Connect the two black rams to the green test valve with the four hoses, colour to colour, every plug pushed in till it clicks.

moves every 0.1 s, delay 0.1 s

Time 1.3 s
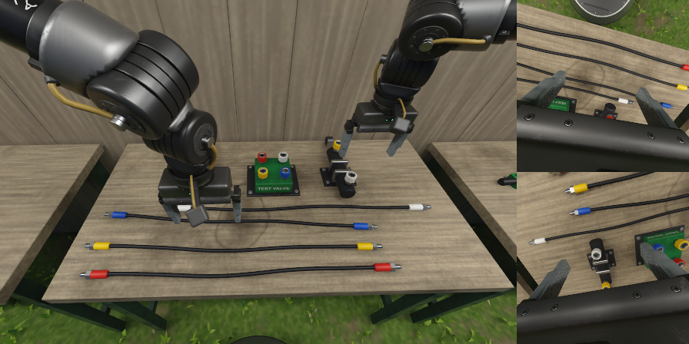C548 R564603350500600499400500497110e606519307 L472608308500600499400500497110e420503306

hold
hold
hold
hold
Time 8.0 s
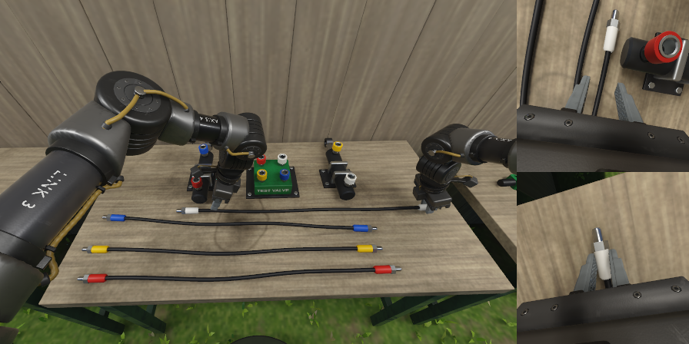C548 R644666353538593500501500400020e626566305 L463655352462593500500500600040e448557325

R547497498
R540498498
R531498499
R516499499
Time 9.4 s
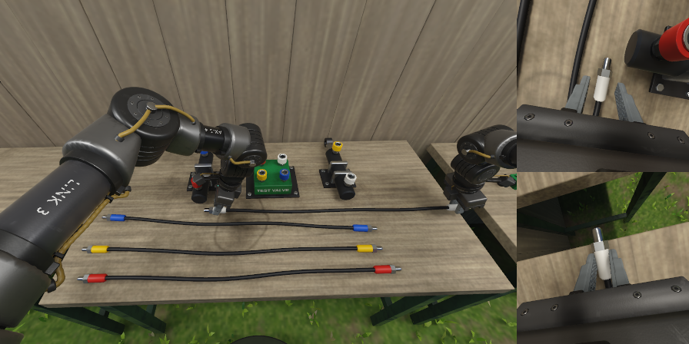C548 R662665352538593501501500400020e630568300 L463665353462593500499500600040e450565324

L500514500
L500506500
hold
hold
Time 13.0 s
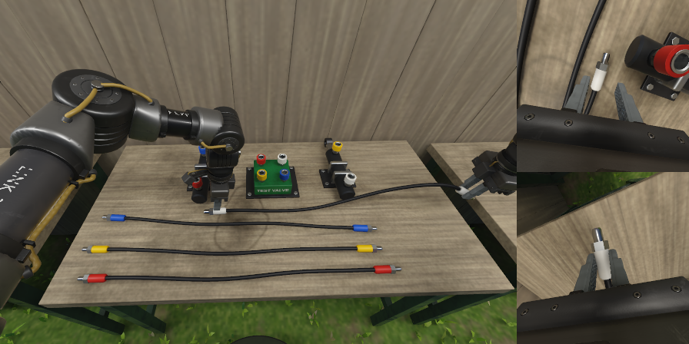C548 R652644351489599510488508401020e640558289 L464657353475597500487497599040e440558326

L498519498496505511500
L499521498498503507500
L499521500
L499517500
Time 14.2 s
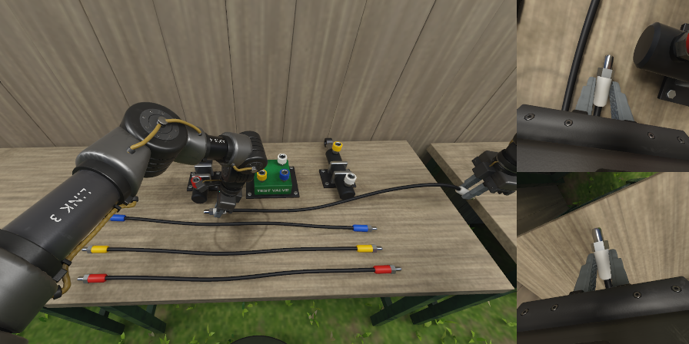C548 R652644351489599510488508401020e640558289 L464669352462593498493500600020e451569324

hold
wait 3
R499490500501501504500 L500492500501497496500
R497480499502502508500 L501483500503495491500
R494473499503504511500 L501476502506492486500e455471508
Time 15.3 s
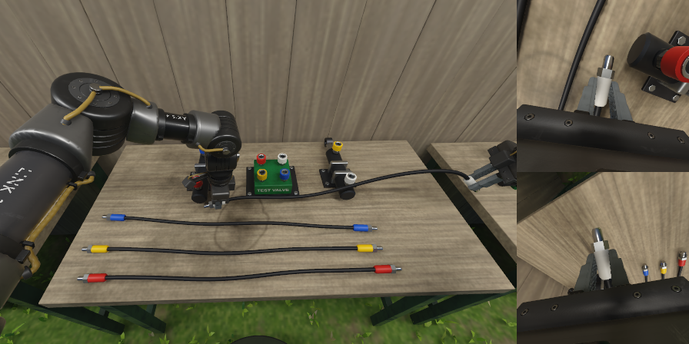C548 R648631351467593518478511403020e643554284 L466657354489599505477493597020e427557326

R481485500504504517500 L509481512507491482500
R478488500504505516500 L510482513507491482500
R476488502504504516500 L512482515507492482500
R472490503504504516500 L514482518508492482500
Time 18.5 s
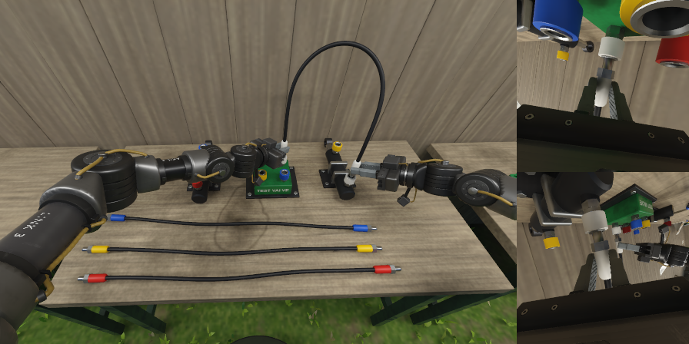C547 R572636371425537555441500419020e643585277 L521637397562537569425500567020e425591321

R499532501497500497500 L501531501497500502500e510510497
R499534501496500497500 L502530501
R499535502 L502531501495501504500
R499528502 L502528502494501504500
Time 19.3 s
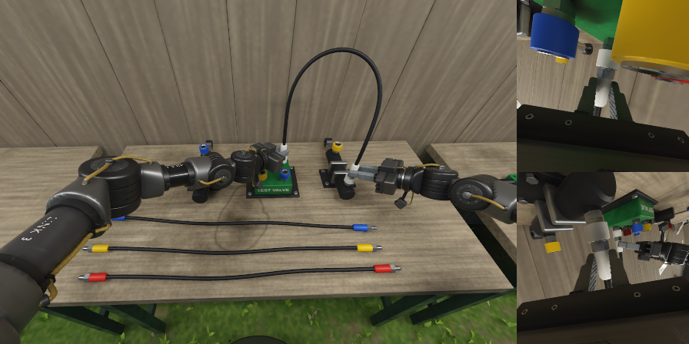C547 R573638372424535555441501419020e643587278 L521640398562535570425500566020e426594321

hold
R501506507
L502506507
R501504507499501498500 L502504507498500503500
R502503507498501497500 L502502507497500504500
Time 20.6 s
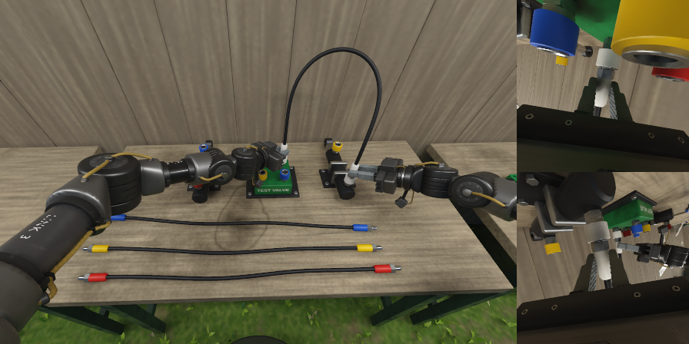C547 R572638372425538554442500419020e643586278 L521640398561538569425500567020e426592321

hold
hold
hold
hold
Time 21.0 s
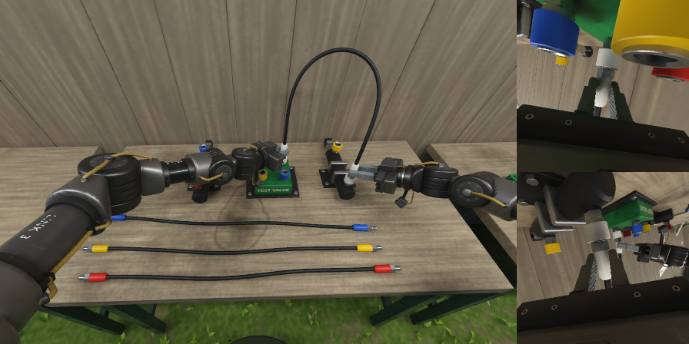C547 R572638372425538554442500419020e643586278 L521640398561539569425500567020e426592321

hold
R502502507501502499520 L502501507500499501520
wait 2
R500502503500501499500 L501503503
R500500499 L499500499500500500500
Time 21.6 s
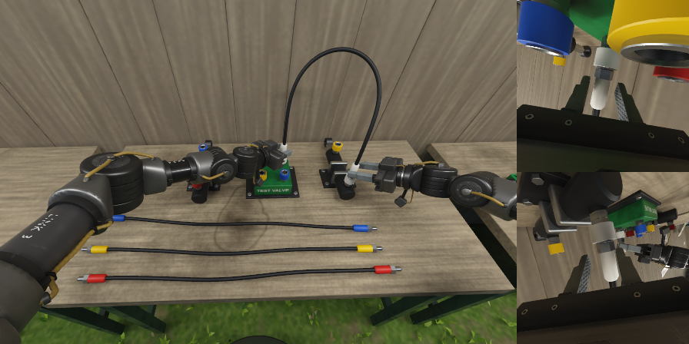C548 R572639372426538555440500420040e642586276 L521640398561539569425500566040e427591319

R506499496499498499500 L492498492500501501500
R516500494498495499500 L482497483499502503500e474491500
R525502495496491498500 L469498475498504506500e459483500
R529506497494487497500 L460499467496506509500
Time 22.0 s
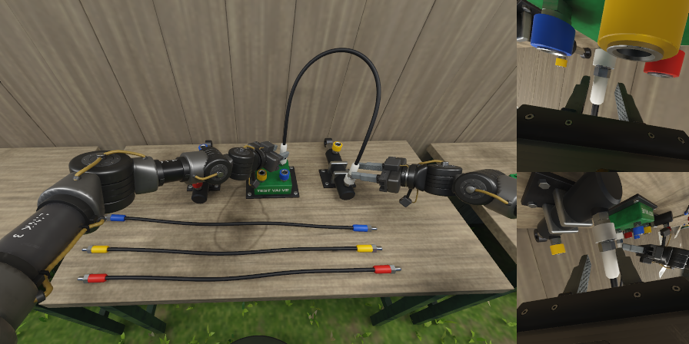C548 R577639371423540549446499416040e643584277 L515640393561542567427497568040e419589320

R530507500493485494500 L454503464495508512500
R526507500492484492500 L452506463494509515500e453471495
R523504498492485491500 L451508463493510516500
R521501496491485489500 L450508463492510517500
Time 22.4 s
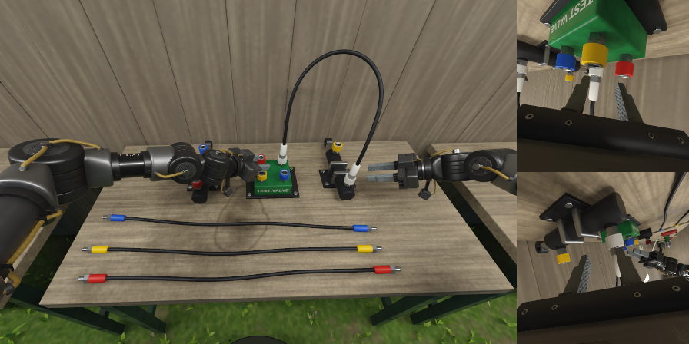C548 R588642370419551529463494407040e638578288 L497641379559557557436490576040e400579318

R519497491491486487500 L451509463492509517500
R517493488492487485500 L453508465493508516500e472471492
R517490482492488484500 L452508465493507516500
R517487478492489483500 L454507465493507516500
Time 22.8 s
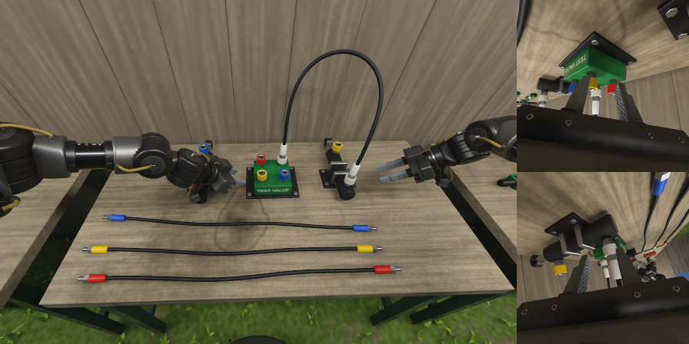C548 R595640366427567509478489403040e632566299 L478645365550574545447485584040e389568315

R516485474492490483500 L455506465493507516500
R514484471493490482500 L455506466493507516500
R511485469493491481500 L454506466492506516500e487476493
R509486467494492480500 L454505466492505516500
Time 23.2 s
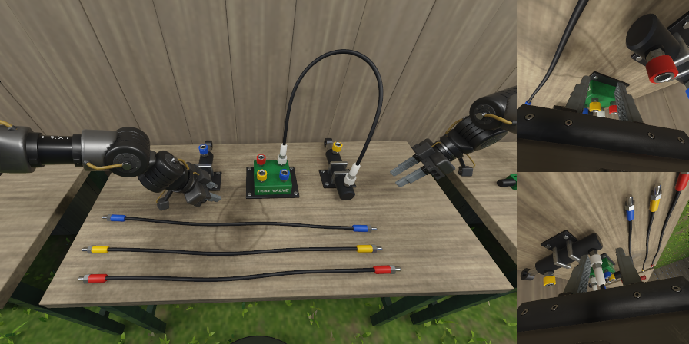C548 R601634355444583494487484402040e631553299 L461647352537587534459483589040e381560311

R507488465495493480500e506472489 L454504466493505515500
R505490464496493481500 L454505466493506515500
R502492463496493480500 L453505466493506516500
R499496463497494480500 L452504465492505516500e492485493
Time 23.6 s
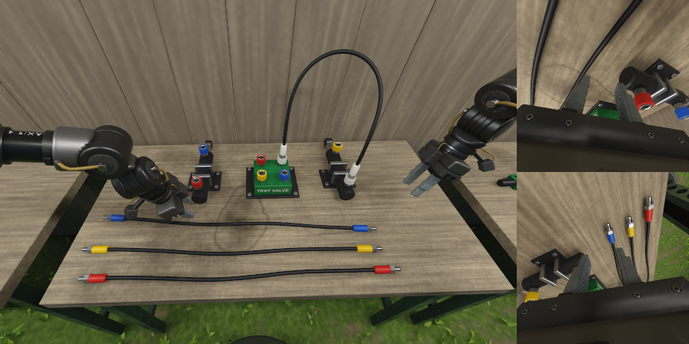C548 R603629342468594484491481402040e634544294 L443649339520595524469483594040e376554308

R495502463498494480500 L451505464492505517500e492485493
R491509463500495480500 L449504464492506517500e493487493
R487515464501495480500 L449505463492506517500e494490494
R483520464502495480500 L447505463492506517500e494492494
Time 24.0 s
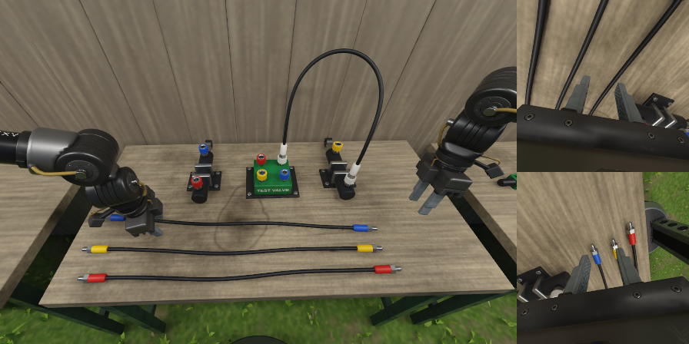C548 R600632328496598483493483402040e635541293 L423650325501599513479487597040e372549305

R480526465503495481500 L447506463492506518500
R478532466505495481500 L447506463492506518500
R478537468506495482500e459515542 L448507464492506518500
R477539471507495484500e442516549 L450508465492506517500
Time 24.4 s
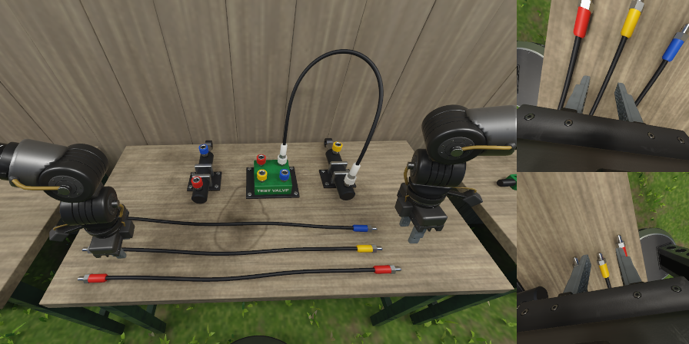C548 R592644314523597489496490401040e624545306 L403652311478598505490493599040e370549303

R480537475508495487500e440521545 L456508469493506515500
R485532480507495490500e446528535 L465508476494505512500
R491521488505497494500 L478505485496503508500
R497510495 L491502493
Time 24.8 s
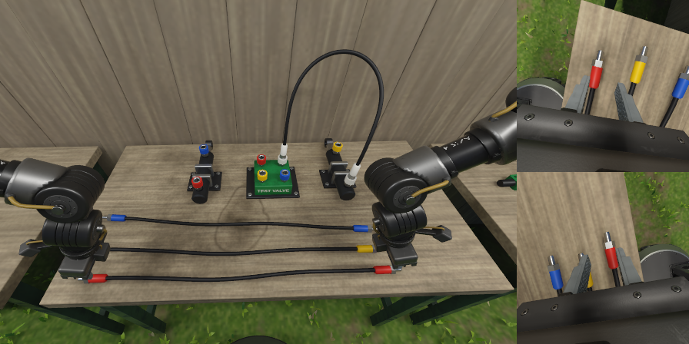C548 R586657306538593500501499400040e604554320 L389656301463593499497500600040e370552302

hold
R501500499500500500500
hold
hold
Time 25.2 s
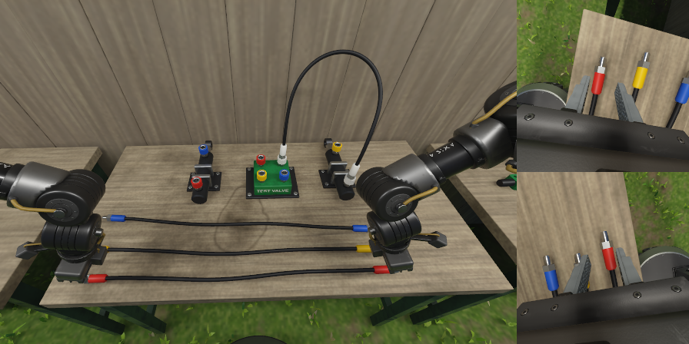C548 R585657306538592501502500400040e602555321 L388656301462592499497500600040e370552303

R499503497 L498506498
R500506495 L497512496
R500513494 L496518495
R500518497500499501500 L498521498
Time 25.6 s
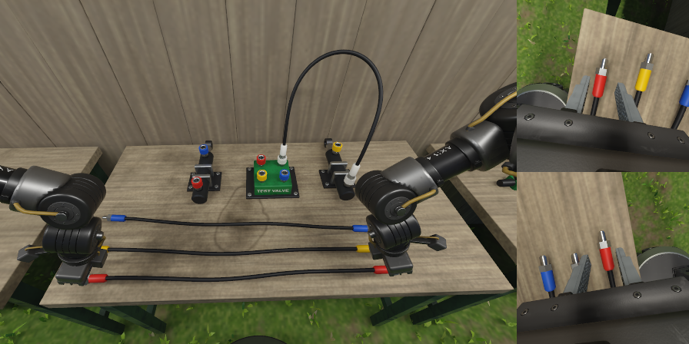C548 R585660304538592501502500400040e602558321 L387660300462592498497501600040e369556302

R500522499 L499523500
R501521500500500500500 L500521500
R500517500 L501517500
R500512500 L501512500
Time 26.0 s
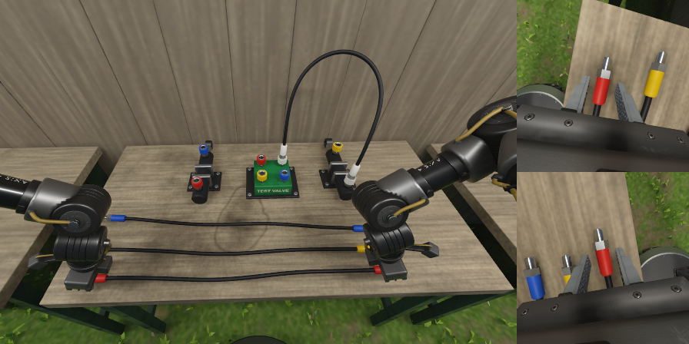C548 R585668304538593501502500400040e601565321 L387668299462592498497501600040e370562303

R500506500 L500506500
hold
hold
R500500500500500500460 L500500499500500500460
hold
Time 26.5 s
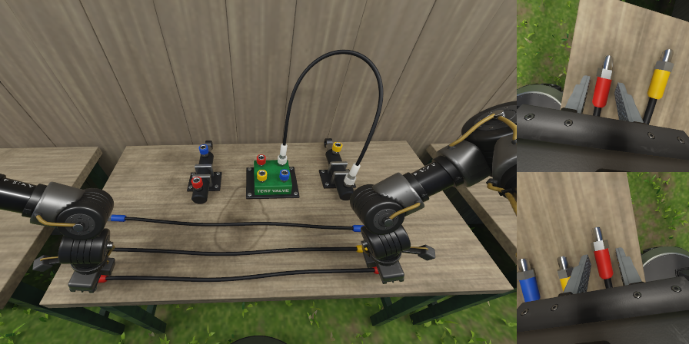C548 R585670304538593501502500400040e602566321 L387670299462592499497500600040e370564303

hold
L500500500
hold
hold
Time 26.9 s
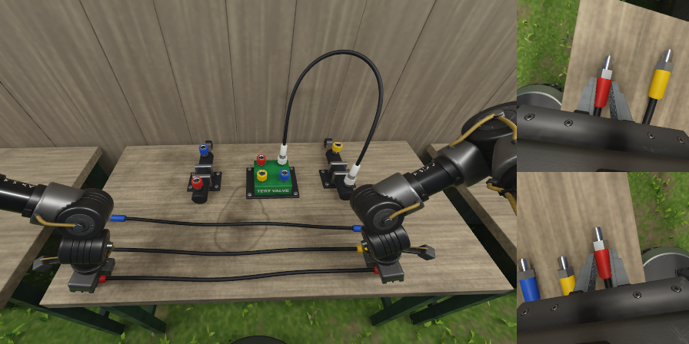C548 R585670304538593501502500400020e601566321 L387670299462592498497500600020e370564303

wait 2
R498490503502502504500 L500490502502499495500
R496480508503505509500 L500479504503498490500
R493472518505508513500 L500470508505496485500e454479451
R491472525506509515500 L499469511505495483500e454483442
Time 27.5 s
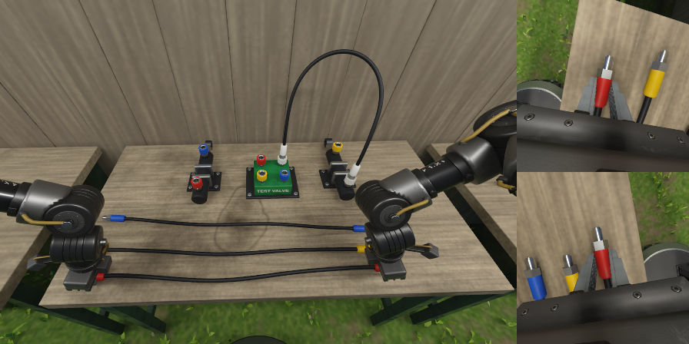C548 R584665306531595502498503400020e610560316 L387665300470595500495498600020e360558293

R488474533507510517500 L499470516505495481500e457492438
R486478537507511517500 L499473519505496481500e465496441
R484480540506511517500e531496475 L500475521505495481500
R482482542506510517500 L502477523505495481500
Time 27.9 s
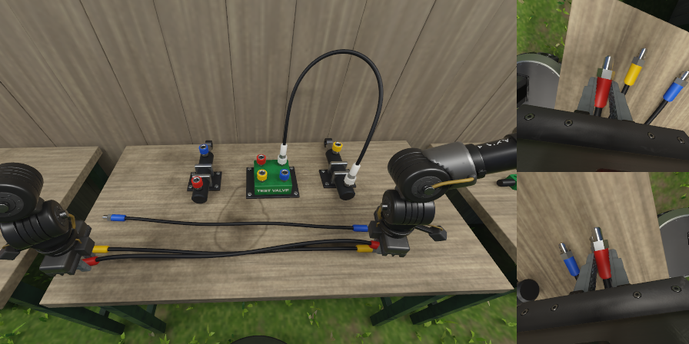C548 R580655319510599508482509402020e624553307 L387654307494600505488494599020e346556271

R481483542507510518500 L505478524505495481500
R479484543507511518500 L507478524506496481500
R476484542507511517500 L509479525506496481500
R473484541507510517500 L511479526506495480500
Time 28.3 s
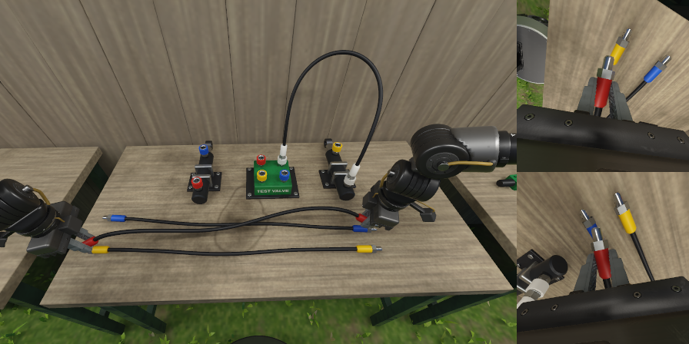C548 R572649336489598516466511407020e629554301 L389645316519597513479491597020e342556260

R469484540507510517500 L516480528505495480500
R467484539507510517500e497505503 L520480529505495481500
R465484538508510517500e495506505 L525481530506495482500e502500503
R462483538509510517500e493508507 L529481531506495482500e501503506
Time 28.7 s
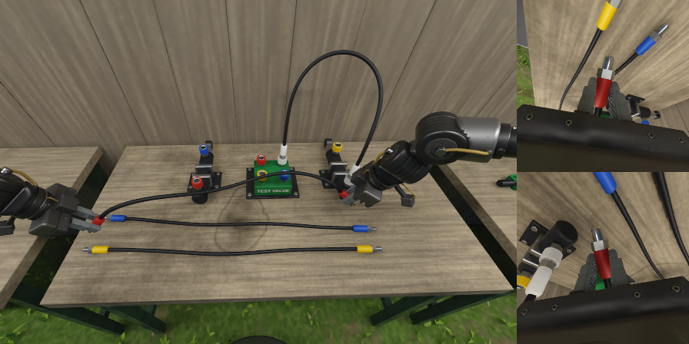C548 R560642352470591528451511413020e629556302 L396637327542588521471491595020e341556259

R458483536509510517500 L533482531506495482500e504502510
R455484535509510517500 L537484531506494482500
R453484534510509516500 L540485532506493482500
R451484534511509516500 L544486533506493483500
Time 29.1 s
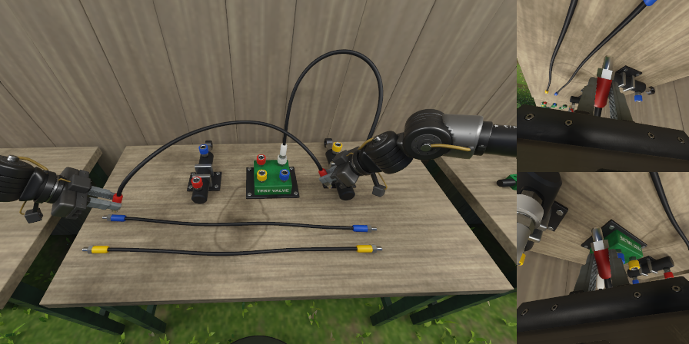C548 R544636366456579543438508422020e624561307 L409630340560574531462492592020e343558264

R450484533511509515500e476520517 L546487533506493484500
R448485533511510515500e473522518 L548489533506493484500
R447487532512510515500e468523519 L549492532505492485500
R447490532512509515500 L549495532505492485500
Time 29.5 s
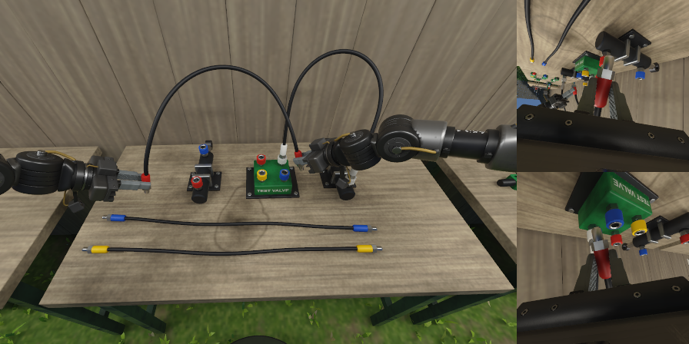C548 R524629380448562559427505432020e614569314 L427625352571557542452495588020e347563274

R447496531512509514500 L550501531505492486500
R451503530511508512500 L546507529505493488500e523526532
R460512524508507509500 L537514523504494491500e522525527
R474517517506504506500 L524518515503496494500e517522518
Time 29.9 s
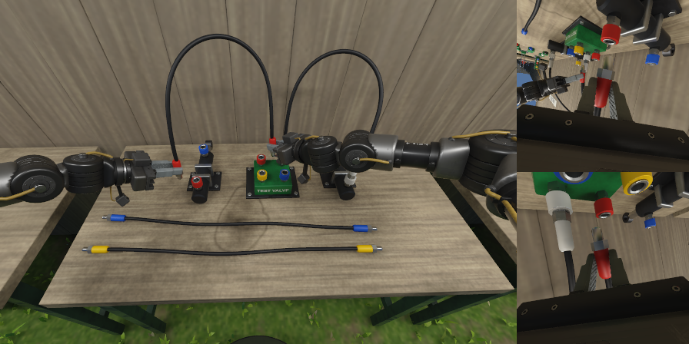C548 R505629393447542573419501441020e598582319 L446626364575541552443499582020e356572286

R487513508503502503500 L512514506e510513510
R495506501 L504506501e504505504
L501500499
hold
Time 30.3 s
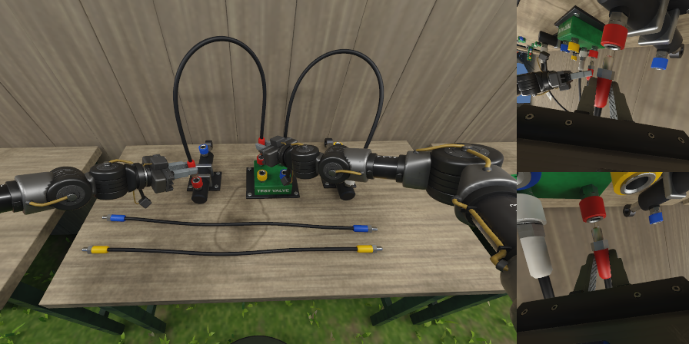C548 R500633396447538576418500443020e594586320 L450630367575537555441500581020e359576288

hold
hold
hold
R499504500 L501504501
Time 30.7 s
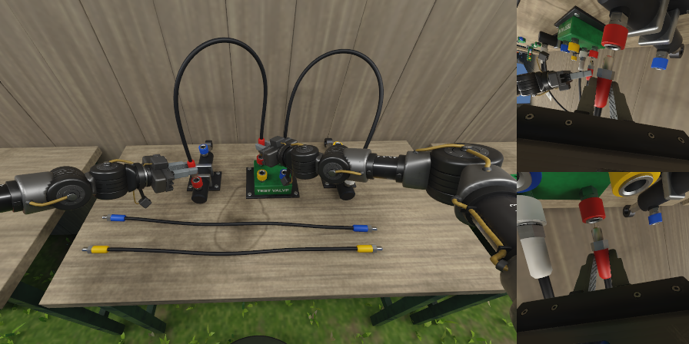C548 R500633396447538576418500443020e594586319 L450630367575537555441500581020e359576288

R499508500 L501509502
R499514501 L501514502
R500516501 L500516501
R500520500499500499500 L500520500499500501500
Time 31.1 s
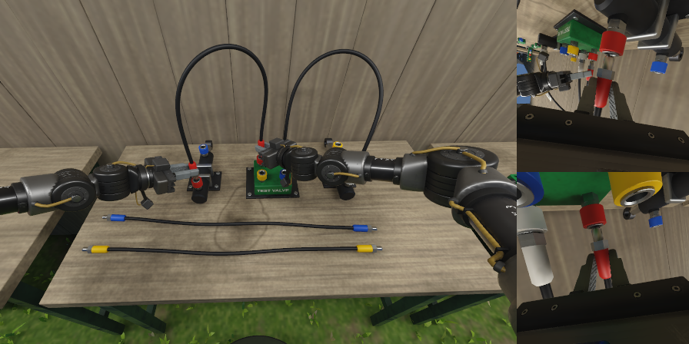C548 R500636396447538576418500443020e592589319 L450634368575537555441500581020e360578289

R499526500498500499500e491510499 L501527500498500502500
R499529501497500498500 L502530501497500503500
R499529501 L502531501
R499530501495499497500 L502532502
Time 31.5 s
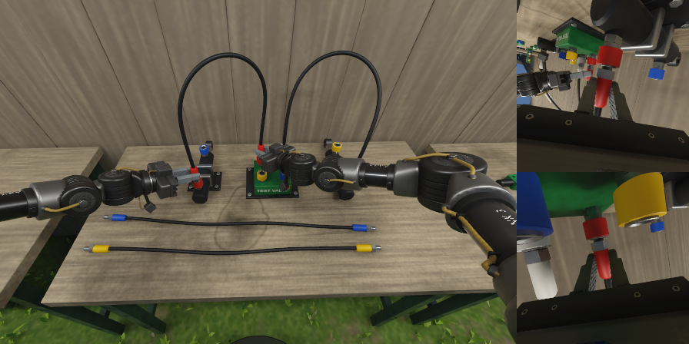C547 R500641399448536577417500444020e590593321 L450639370574537556440498580020e361582293

R499524501 L501526502
R499512501495499497500 L501512501495501502500
R499500501496499498500 L501498501496501501500
R499497500497499499500 L501495501
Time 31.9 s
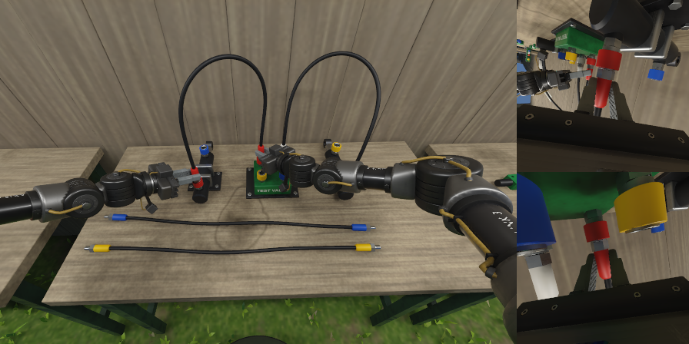C547 R500640398448536577417500444020e591592320 L450639369575536556441499581020e360582291

hold
L501495500
hold
hold
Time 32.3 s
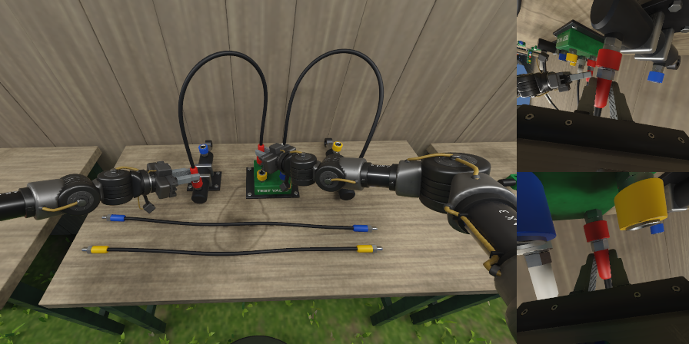C548 R500640396447538576418500443020e592591318 L450638368575538554441500581020e360580289

hold
hold
hold
hold
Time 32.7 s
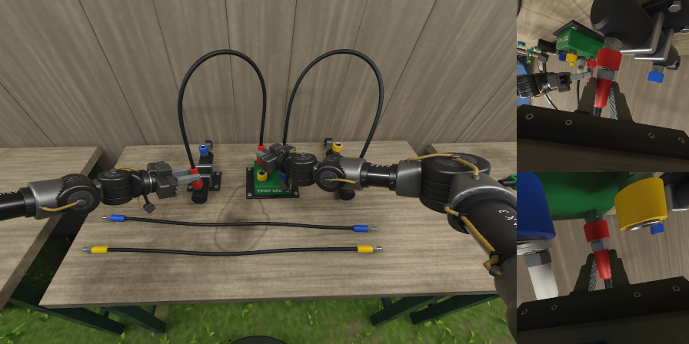C548 R500640396447538576418500443020e592591318 L450638367575538554441500581020e361580289

hold
hold
hold
R500496500500500500500
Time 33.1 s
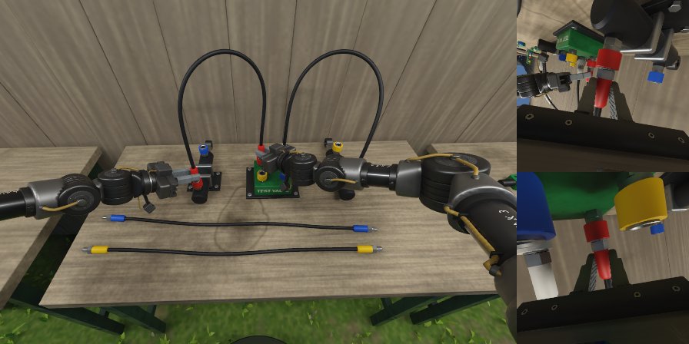C548 R500640396447538576418500443020e592591318 L450638367575539554441501581020e361580289

hold
R500497500500500500520 L500495500501500499520
hold
hold
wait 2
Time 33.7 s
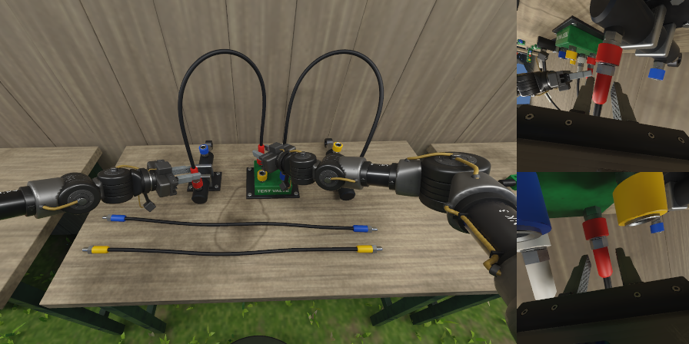C548 R500639397447538576418500443040e592591319 L450636368575537555441500581040e360580289

R500501500
R502500498e503495501 L497502498500500501500
R510496488499498497500 L488497491499501503500e492489494
R520493478497497494500 L478494485498502506500
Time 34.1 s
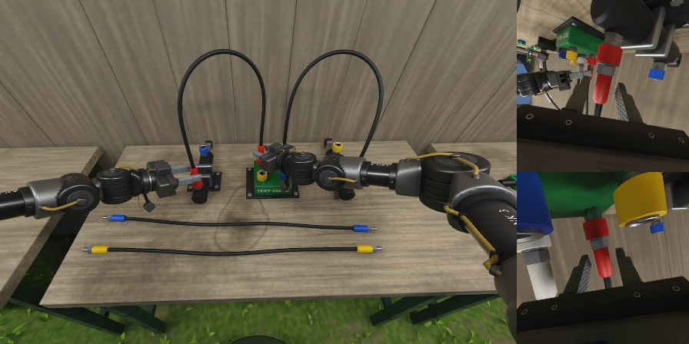C548 R500639396447538576418500443040e594589319 L449637367575538554441500581040e359579288

R528494471494494490500 L471494482497504511500
R531498470492492487500 L470497482496505515500
R531502473492491484500 L471500486495506517500
R529506476491491484500 L474504489494506518500
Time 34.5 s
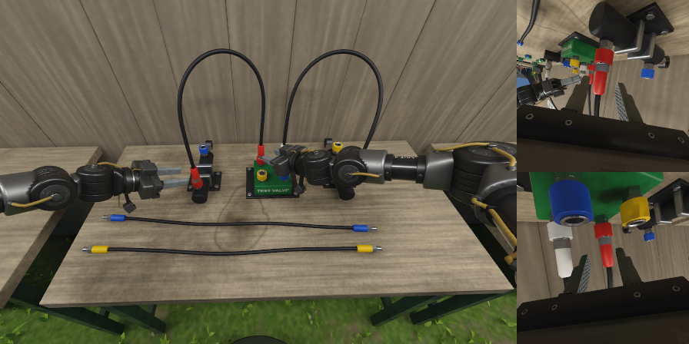C548 R511637385448551568423506436040e605579317 L438635361571551549446494584040e353569284

R528507478491491484500e511469500 L476506491494507518500
R528507479491491484500 L477506492494507518500
R529506479491491483500 L477506492494506518500
R530507478491492483500 L476506493495506518500e505478509
